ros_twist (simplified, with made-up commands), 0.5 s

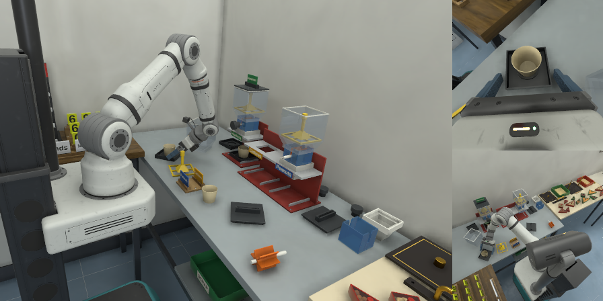R 444 332 27, -45 57 -68, 78 62 0, 110. Base. Camera -147 -845 585, 56 74 -38, 82 -57 7

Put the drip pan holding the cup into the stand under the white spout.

twist: {linear: {x: -0.002, y: 0.003, z: -0.007}, angular: {x: 0.00, y: 0.00, z: 0.00}}
gripper: {position: 0.070}
cmd_vel: {linear: {x: 0.000, y: 0.000}, angular: {z: 0.000}}
